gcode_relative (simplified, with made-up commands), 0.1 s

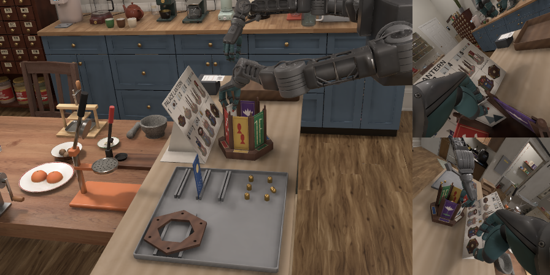R 575 -410 296, 0 0 -100, 50 87 0, 28, tips 15 26 124, 24 68 125, 6 69 125, -10 41 66. L 578 -166 168, 0 -2 -100, -78 63 -1, 1, tips 15 -35 125, 21 -50 126, 4 -52 124, -13 -51 122. Base. Camera 435 1578 988, 13 -87 -48, -99 -11 -7

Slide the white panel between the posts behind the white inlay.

T1 G91 G1 X0.0 Y0.0 Z0.0 A0.0 B0.0 C0.0 S27.1
T2 G91 G1 X0.0 Y0.0 Z0.0 A0.0 B0.0 C0.0 S12.3
T2 M100 (thumb) -0.1 3.6 -0.4
T2 M100 (index) -0.1 -3.9 -1.0
T2 M100 (middle) 0.0 -3.5 -0.1
T2 M100 (ring) 0.0 -3.0 -0.5
